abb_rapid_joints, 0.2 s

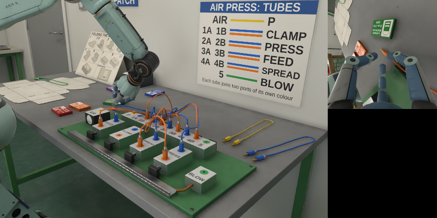R joints 47 57 82 42 75 27, 407 -251 42, 14 71 -69, -14 -67 -73, 26, tips 0 -21 147, 18 10 147, -18 11 146. Torso joints 292. Base. Camera -435 -1025 406, 79 51 -34, 54 -84 0
MoveAbsJ [47.0,57.1,82.4,42.2,74.6,27.1], vmax, fine, tool0;
g_MoveTo 26.0;
Set_thumb [0.0,-21.2,146.6];
Set_index [17.8,10.1,146.6];
Set_middle [-18.3,10.8,146.2];
Set_torso [292.3];
Set_base [0.0,0.0,0.0];

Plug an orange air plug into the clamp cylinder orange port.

MoveAbsJ [46.6,57.7,85.4,45.7,70.6,26.3], vmax, fine, tool0;
g_MoveTo 21.2;
Set_thumb [0.0,-20.2,146.6];
Set_index [16.8,10.1,146.6];
Set_middle [-19.3,10.8,146.2];
Set_base [-0.1,-0.1,0.0];
